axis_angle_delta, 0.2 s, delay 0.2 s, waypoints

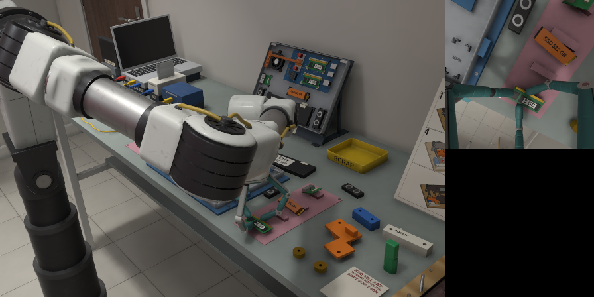R 395 -287 -11, 0 0 -100, 10 -99 0, 28, tips 0 -19 165, 19 10 166, -19 10 167. Base. Camera -90 -1066 680, 42 78 -46, 86 -51 -8

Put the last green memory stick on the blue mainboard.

position: 0.5 0.9 2.0; rotation: 0.19 -0.39 0.90 0.5; gripper: 1.3; thumb: 0.0 0.1 -0.1; index: -0.4 -0.1 -0.2; middle: 0.4 -0.1 -0.2
base: 0.0 0.0 0.0
